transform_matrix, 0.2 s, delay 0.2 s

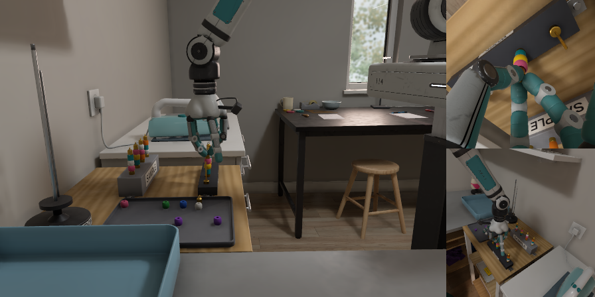R 552 -191 94, 0 0 -100, 99 -15 0, 2, tips 0 -9 145, 103 -34 137, 6 6 147, -7 6 146, -103 -33 138. Base. Camera 632 669 313, -14 -96 -24, -99 15 -2
matrix: 0.153 0.988 -0.002 0.552 0.988 -0.153 0.000 -0.191 0.000 -0.002 -1.000 0.094; gripper: 0.002; thumb: 0.000 -0.009 0.145; index: 0.103 -0.034 0.137; middle: 0.006 0.006 0.147; ring: -0.007 0.006 0.146; little: -0.103 -0.033 0.138
base: 0.000 0.000 0.000

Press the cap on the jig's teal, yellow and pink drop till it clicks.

matrix: 0.153 0.988 -0.002 0.553 0.988 -0.153 0.001 -0.191 0.000 -0.002 -1.000 0.100; gripper: 0.000; thumb: 0.000 -0.008 0.145; index: 0.103 -0.033 0.137; middle: 0.005 0.006 0.146; ring: -0.006 0.006 0.146
